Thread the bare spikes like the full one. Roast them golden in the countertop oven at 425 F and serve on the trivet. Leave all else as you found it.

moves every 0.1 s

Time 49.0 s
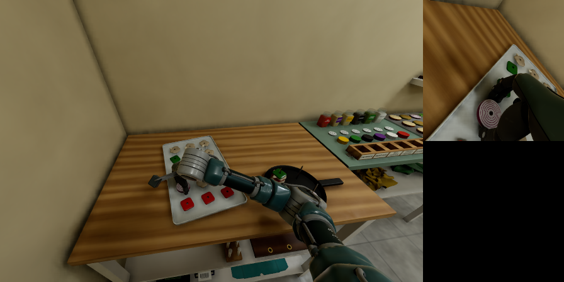C537 R471623343500600500451500587050t515514624i524578625m506579625r491540566l478539559e560603308 E486537

Rt500504500i500495500m500495500
Rt500504500i500495500m500495500
Rt500499500
Rt500502500i499500500m499500500
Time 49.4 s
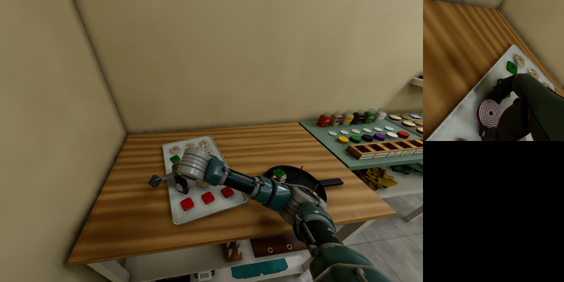C537 R472623343500600500451500587047t515514625i524575625m506576625r491540566l478539559e560603308 E486537

Rt500507499i499499500m500499500r500500498l501500499
Rt500509499r500500497l501500497
Rt500509499i500497500m500497499
R499499499i500496499m500496499r500500497
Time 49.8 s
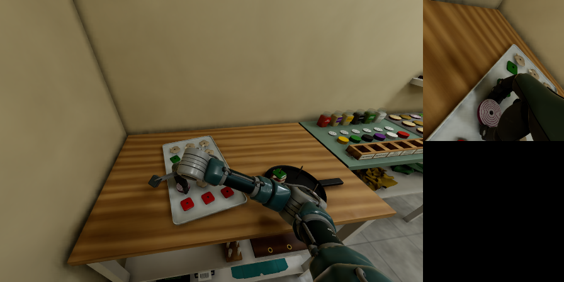C537 R472623343500600500451500587045t515517624i524576625m506576625r491540564l479539557e560603308 E486537

R500495499r500500497l500500498
R501483499l500500498
R506471500m500496499r500500497l500500498
R521468501l500501498
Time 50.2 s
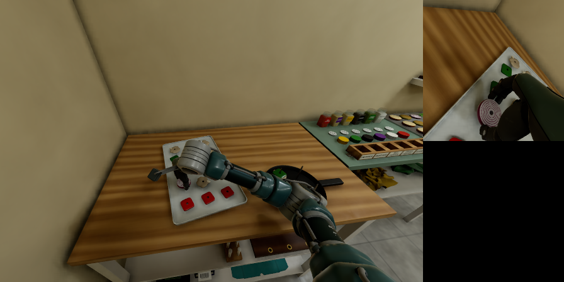C537 R473617343500600500451500587044t515517624i524575625m506576625r491540561l479539555e560601309 E486537

R539473503
R552481504r499501498l500501498
R556487504e552485482
R557490504499500500500e553483477
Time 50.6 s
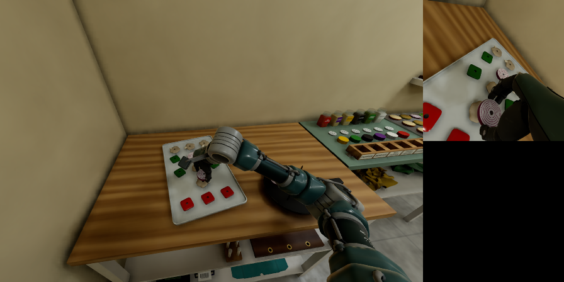C537 R495608345500600500451500587044t515517624i524575625m506576625r490541558l479541552e576595305 E486537

R556490505r500502499l500501499
R556490505
R556490505
R556490504
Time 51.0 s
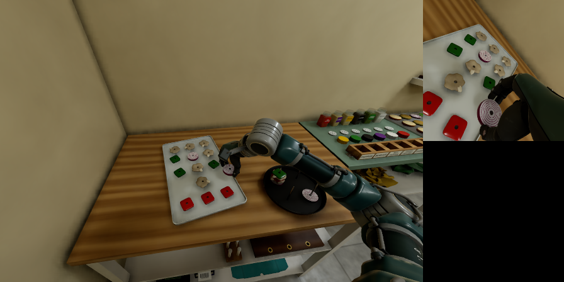C537 R515604347500600500451500587044t515517624i524575625m506576625r490542557l478541552e596587293 E486537

R556490504
R557491504
R557492505
R557493505
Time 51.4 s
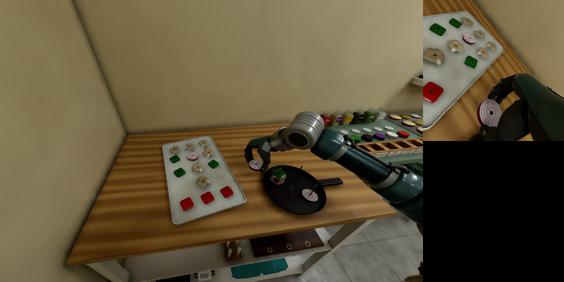C537 R538601349500600500451500587044t515517624i524575625m506576625r490542557l478542552e611574277 E486537

R557495505500501500500
R557497504
R557499504
R556500504e505458473
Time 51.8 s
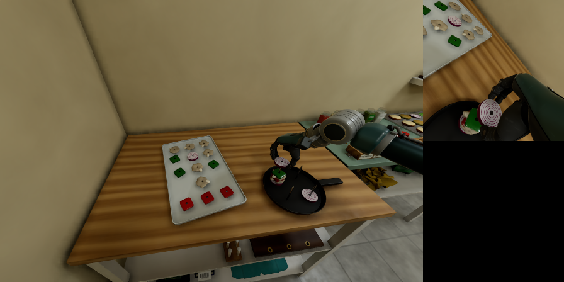C537 R562600351500600500452500588044t515517624i524575625m506576625r490542557l478542552e618554262 E486537

R554501504e502472480
R545501503
R534501502
R517501501
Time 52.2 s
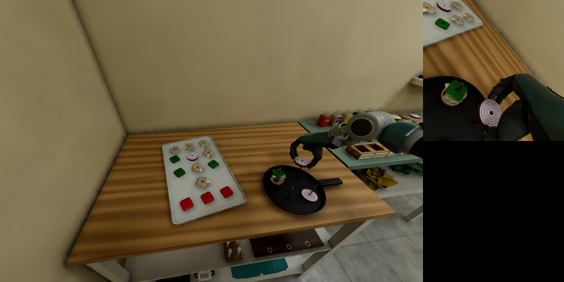C537 R582600353500600500452500588044t515517624i524575625m506576625r490542557l478542552e619545255 E486537

R505500500
hold
hold
R499504498
R500510498
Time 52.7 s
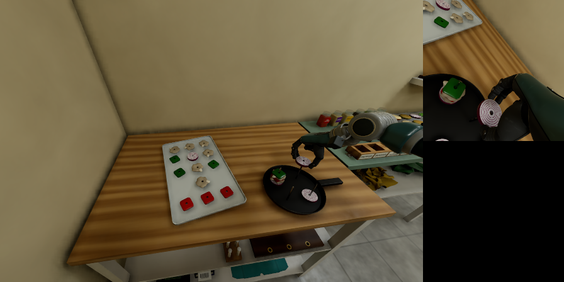C537 R583601353500600500452500588044t515517624i524575625m506576625r490542557l478542552e619545255 E486537

R500513498
R499512499
R499512499
R499515499
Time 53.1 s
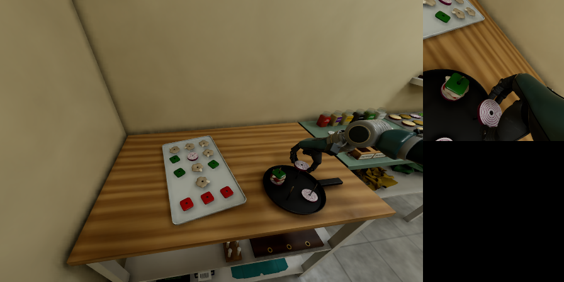C537 R583607353500600500452501588044t515517624i524575625m506576625r490542557l478542552e619546256 E486537

R499523499
R499531499
R499531499
R499526498
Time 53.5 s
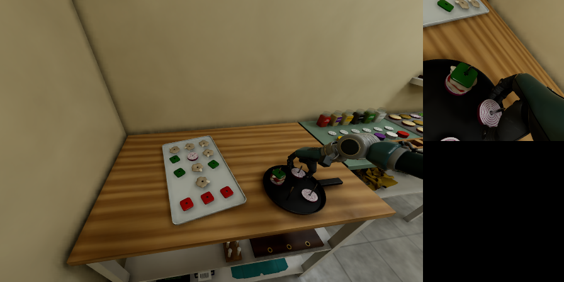C537 R583616353500600500452501588044t515517624i524575625m506576625r490542557l478542552e619548258 E486537

R499516498
hold
hold
hold
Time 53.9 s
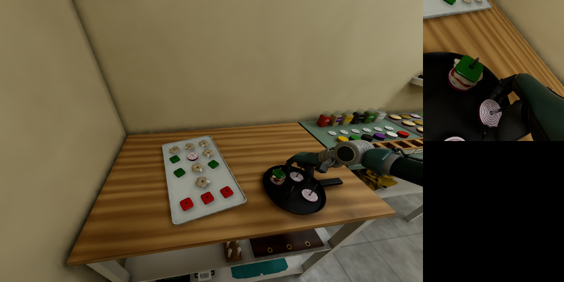C537 R583622353500600500452500588044t515517624i524575625m506576625r490542557l478542552e619549258 E486537

hold
hold
R499498499
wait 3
R499498499t500504500i500498500m500498500
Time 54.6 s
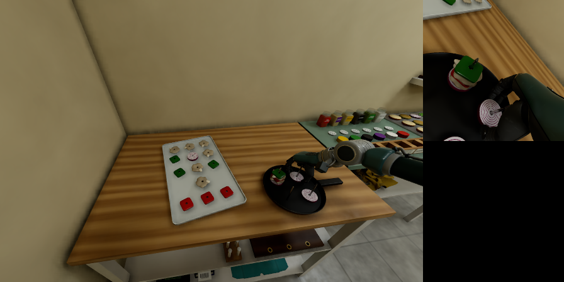C537 R583622353500600500452500588044t515517624i524575625m506576625r490542557l478542552e619549258 E486537

R499495499t500499500i500499500m500499500
R499483499i500501500m500501500
R498469500t500499500i500502500m500502500
R497455500t500499500i500503500m500503500
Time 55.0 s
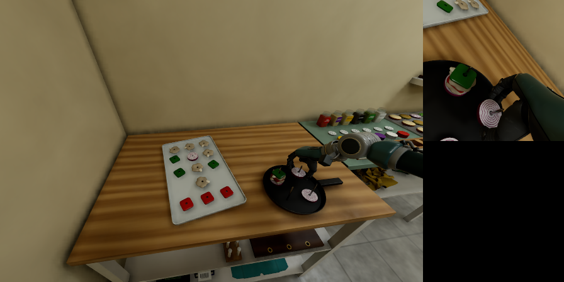C537 R583613353500600500452500588048t515514624i524577625m506577625r490542557l478542552e619547257 E486537

R493450501t500497500i500503500m500503500
R476460506t500495500i500505500m500505500r500499502l500499501
R458477511500499500500t500496500i500505500r500497504l500500503
R447492515t500498500m500503500r500498506l500499504
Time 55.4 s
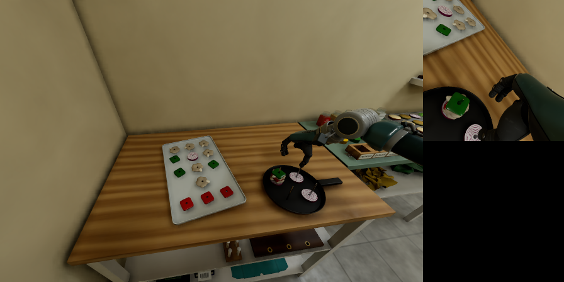C537 R571600357501600500451500587057t515510624i524582625m506582625r490540560l478541554e619552260 E486537

R445498516r500499505
R444502516
R444503515r500500502l501498503
R444506515500499500500r500500502
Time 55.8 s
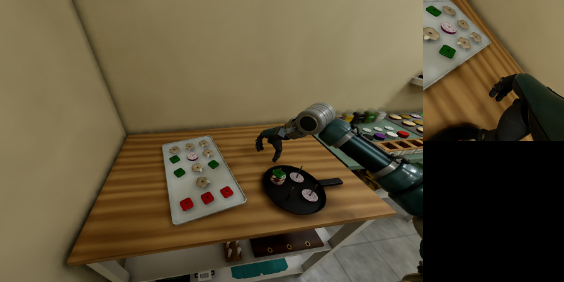C537 R549601363500600500451500587058t515510624i524583625m506583625r490540565l479539557e610575278 E486537

R444507514l501499503
R445509514
R445509514
R445509515501499500500
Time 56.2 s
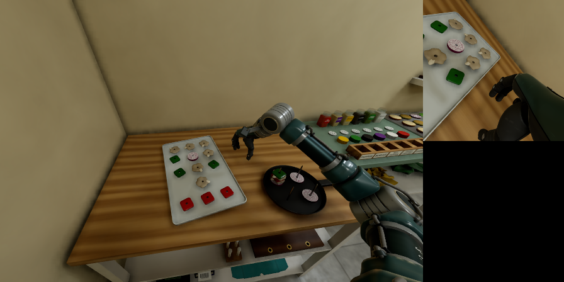C537 R527604370500600499451501587058t515510624i524583625m506583625r490540566l479539559e596586294 E486537

R445509514
R445509514
R446509514
R446509514
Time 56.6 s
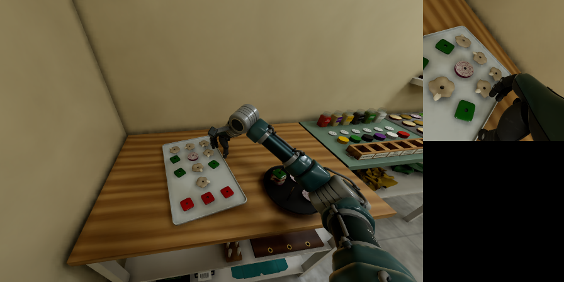C537 R505608377500600499450501587058t515510624i524583625m506583625r490540566l479539559e578591306 E486537

R446509514501499500500e457502521
R446509514
R449508514
R457507511
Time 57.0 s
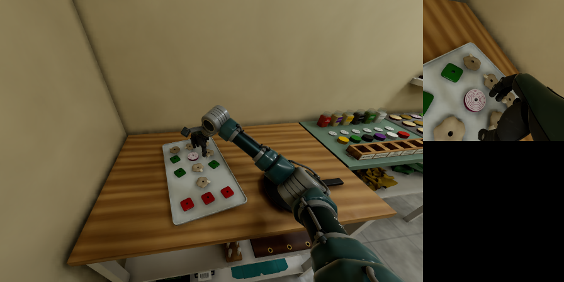C537 R486612382500600499449501586058t515510624i524583625m506583625r490540566l479539559e560592314 E486537

R468505507
R483503503
hold
hold
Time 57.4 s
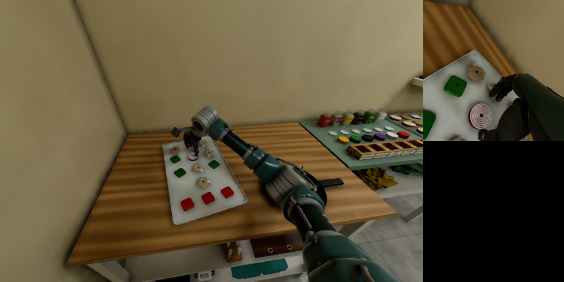C537 R478614385500600500449500586058t515510624i524583625m506583625r490540566l479539559e553592316 E486537

hold
hold
hold
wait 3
R499511499
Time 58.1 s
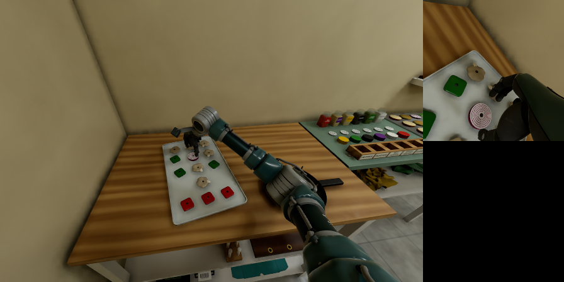C537 R478614385500600500449500586058t515510624i524583625m506583625r490540566l479539559e553592316 E486537

R498521500
R498525500
R498520499
R499512498
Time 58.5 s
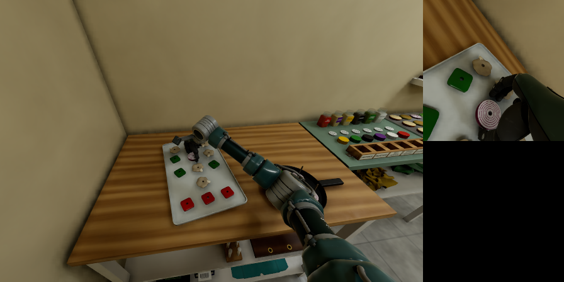C537 R478622385500600500449500586058t515510624i524583625m506583625r490540566l479539559e553596314 E486537

hold
hold
R499501499499500499500t500503500i500497501m500498501
R499500499t500505500i500495500m500495500
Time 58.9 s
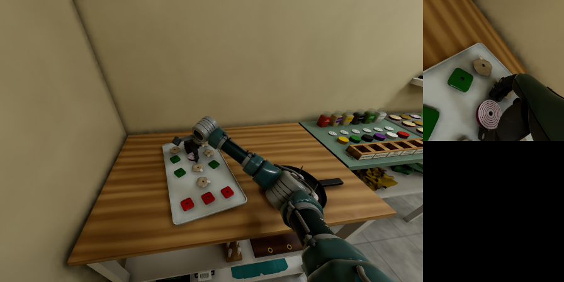C537 R478623385500600500449500586056t515511624i524582625m506582625r490540566l479539559e552596314 E486537

hold
R500500498t500505500i500495500m500495500
Rt500504500i500495500m500496500
Rt500504500m500496500
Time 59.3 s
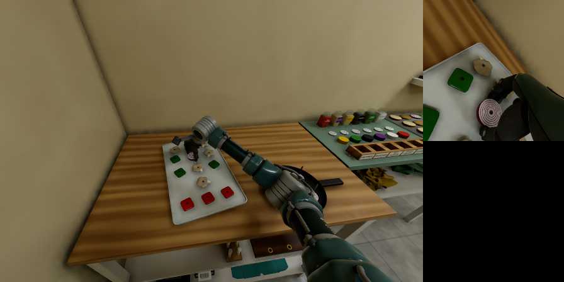C537 R478623385500600500449500586047t515516625i524577625m506578625r490540566l479539559e552596314 E486537

Rt500499500i499495500m500501500
Ri499495500m500501500
Rt500502500i499500500m500499500
Rt501508499i500499500m500496500r500501499l500500499
R500499499t501510499i500499500r500500497l500500497
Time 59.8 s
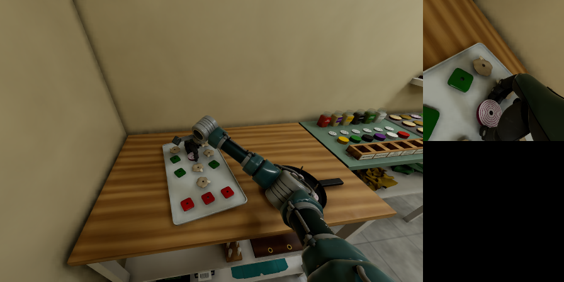C537 R478623385500600500449500586045t515515625i524575625m506576625r490540566l479539559e552596314 E486537

R500496499i500497500
R500485498t500508499i500496499m500496499r500500497
R503472496m500495499r500500497l501501498
R516468488l501501498
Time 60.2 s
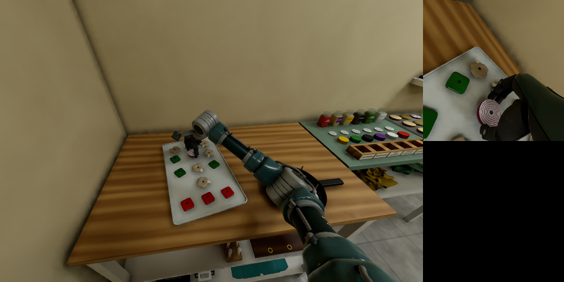C537 R478617384500600499449501586043t515517624i524574625m506576625r490540562l479539556e553594315 E486537

R531472480r500500497l500501498
R541481474e543496489
R544487472r500501498l500501498
R545491471
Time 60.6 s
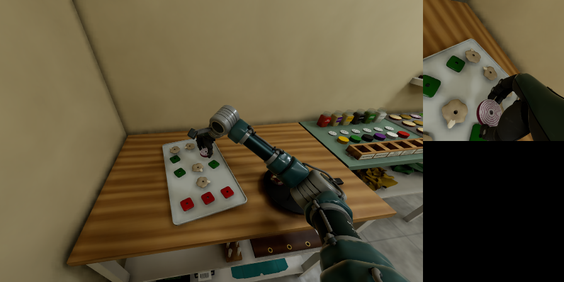C537 R495608374500600500449500586043t515517624i524574625m506576625r490541559l479541553e568592311 E486537

R545492471
R546491470r499501499
R546491470
R546491471
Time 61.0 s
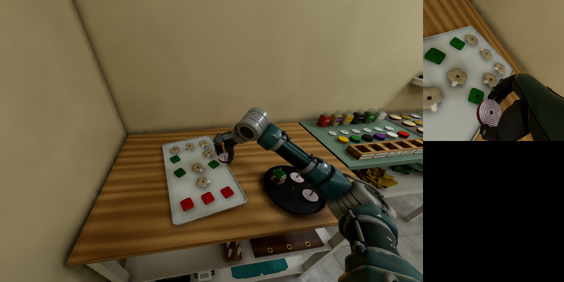C537 R514605362500600500449500586043t515517624i524574625m506576625r490541558l479541553e587590300 E486537

R545491471
R546491471
R546492471
R546493471
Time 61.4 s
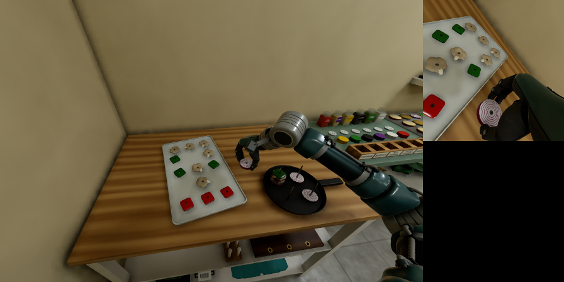C537 R533602350501600500449500586043t515517624i524574625m506576625r490541558l479541553e605582285 E486537

R546493470
R544494471
R542496472e522410440
R542498473e508414442
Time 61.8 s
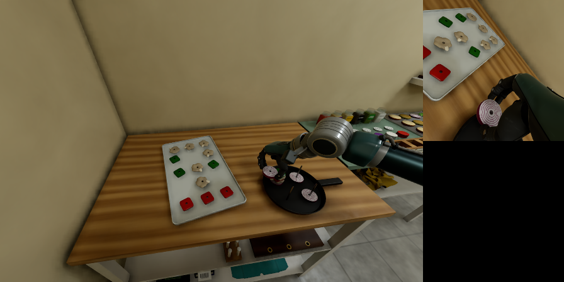C537 R548600340501600500449501586043t515517624i524574625m506576625r490541558l479541553e618553262 E486537

R543499473500501501500
R538500477
R529500482
R517500489
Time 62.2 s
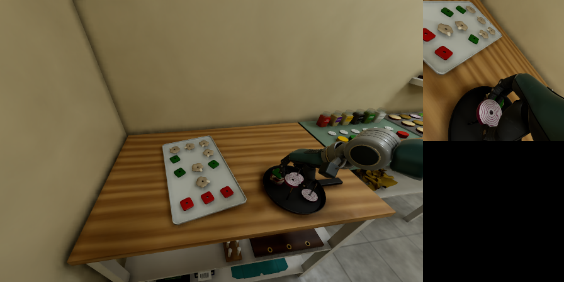C537 R565600331500600500450500586043t515517624i524574625m506576625r490541558l479541553e617532243 E486537

hold
hold
hold
hold
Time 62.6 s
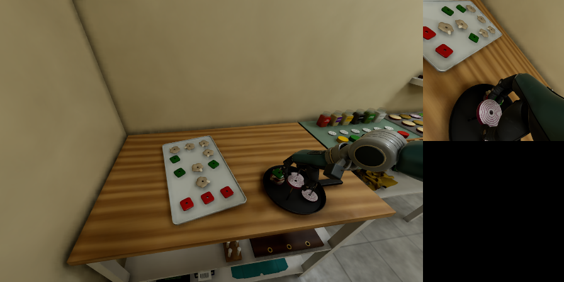C537 R565600330500600500449500586043t515517624i524574625m506576625r490541558l479541553e617531241 E486537

hold
R498505498
R498511497
R498513497
R499512499
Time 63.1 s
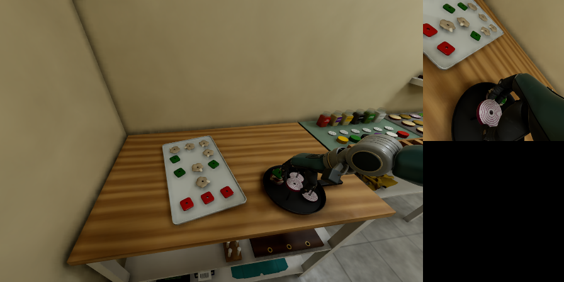C537 R565603330500600500449500586043t515517624i524574625m506576625r490541558l479541553e617531242 E486537

R499513499
R499515499
R499523499
R499530499
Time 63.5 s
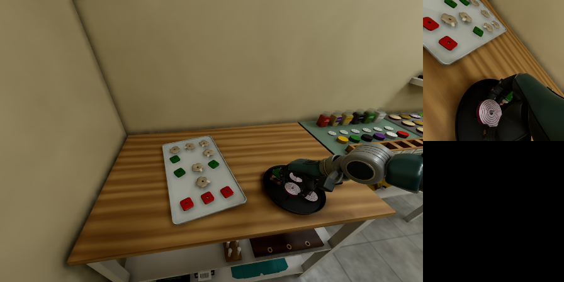C537 R565609330500600500449500586043t515517624i524574625m506576625r490541558l479541553e617532244 E486537

R499532499
R499527499
R498516499
R498506499
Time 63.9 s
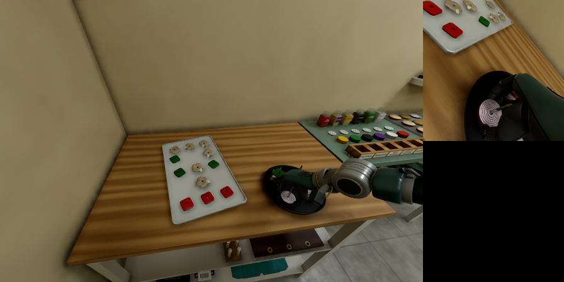C537 R565621330500600500449500586043t515517624i524574625m506576625r490541558l479541553e618536248 E486537

hold
hold
R499498499t500506500i500498500m500497499r500501499
R499495499t500502500i500499500m500499500
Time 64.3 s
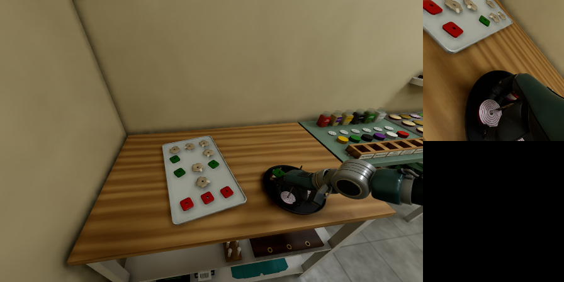C537 R565621330500600500449500586043t515517625i524574625m506576625r490542558l479541553e618536248 E486537

R499484499t500499500i500501500m500501500r500499500
R499472500t500499500i500501500m500501500r500499500
R498459500t500498500i500502500m500502500
R495454500500501500500t500498500i500503500m500503500
